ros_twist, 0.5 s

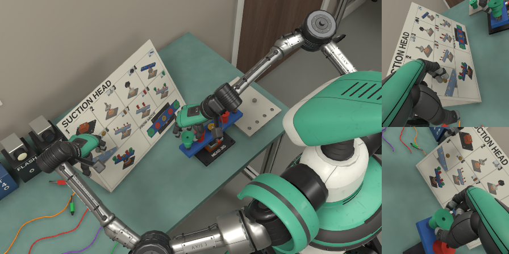R 421 151 1010, 1 2 -100, 76 65 3, 17, tips 15 25 124, 15 69 125, 6 45 63, -10 43 56, -22 41 51. L 521 419 1051, 1 0 -100, -51 86 0, 65, tips 15 -7 125, 24 -87 126, 7 -87 125, -10 -41 66, -21 -39 59. Base. Camera -102 610 2099, 41 -37 -83, -68 -74 -1

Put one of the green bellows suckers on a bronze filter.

right_twist: {linear: {x: 0.000, y: 0.001, z: -0.023}, angular: {x: 0.00, y: 0.00, z: 0.00}}
right_gripper: {position: 0.002}
right_thumb: {thumb_x: -0.002, thumb_y: -0.001, thumb_z: 0.000}
right_index: {index_x: 0.000, index_y: 0.000, index_z: 0.000}
right_middle: {middle_x: 0.000, middle_y: 0.000, middle_z: 0.000}
right_ring: {ring_x: 0.000, ring_y: 0.000, ring_z: 0.000}
right_little: {little_x: 0.000, little_y: 0.000, little_z: 0.000}
left_twist: {linear: {x: 0.000, y: 0.000, z: 0.000}, angular: {x: 0.00, y: 0.00, z: 0.00}}
left_gripper: {position: 0.065}
left_thumb: {thumb_x: 0.000, thumb_y: 0.000, thumb_z: 0.000}
left_index: {index_x: 0.000, index_y: 0.000, index_z: 0.000}
left_middle: {middle_x: 0.000, middle_y: 0.000, middle_z: 0.000}
left_ring: {ring_x: 0.000, ring_y: 0.000, ring_z: 0.000}
left_little: {little_x: 0.000, little_y: 0.000, little_z: 0.000}
cmd_vel: {linear: {x: 0.000, y: 0.000}, angular: {z: 0.000}}
